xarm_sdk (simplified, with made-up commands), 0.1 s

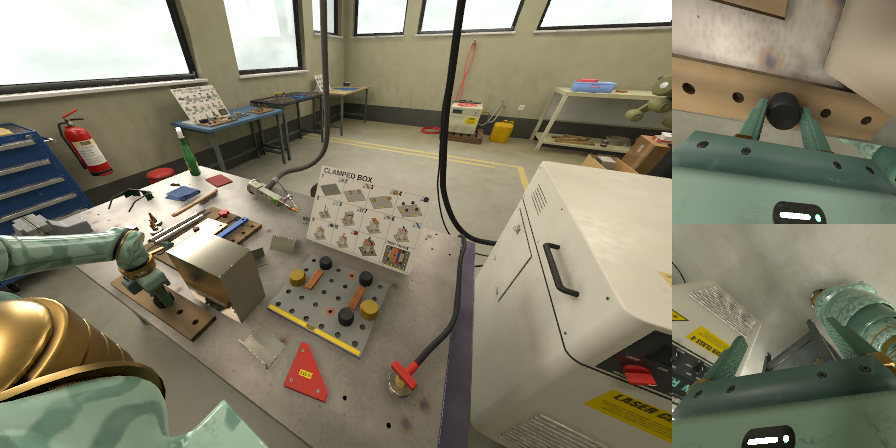R 267 -480 252, -1 0 -100, -91 42 1, 110. L 202 684 41, -1 0 -100, 8 -100 -1, 44. Base. Head 33 37. Camera 151 48 606, 67 44 -60, 55 -84 0
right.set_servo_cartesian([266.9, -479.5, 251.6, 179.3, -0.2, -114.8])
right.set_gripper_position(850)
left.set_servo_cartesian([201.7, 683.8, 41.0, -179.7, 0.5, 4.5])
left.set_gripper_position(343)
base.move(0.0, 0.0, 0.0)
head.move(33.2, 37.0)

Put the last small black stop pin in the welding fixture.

right.set_servo_cartesian([266.7, -480.0, 251.7, 179.4, -0.2, -114.9])
left.set_servo_cartesian([195.7, 682.4, 81.6, -180.2, 0.2, 4.0])
left.set_gripper_position(257)
base.move(0.0, -0.1, 0.0)
